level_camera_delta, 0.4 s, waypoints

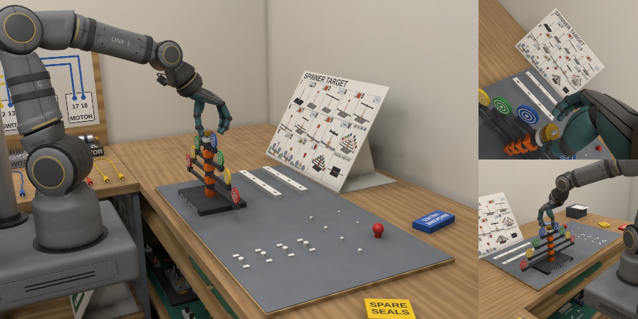R -78 296 1228, 0 100 -1, 91 0 41, 39, tips 6 10 104, 20 61 105, 5 62 105. Base. Camera 487, -1 29 96, 100 4 0

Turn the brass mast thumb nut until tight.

R474500497500500500492t507507500i500500500m500500500 B500500500
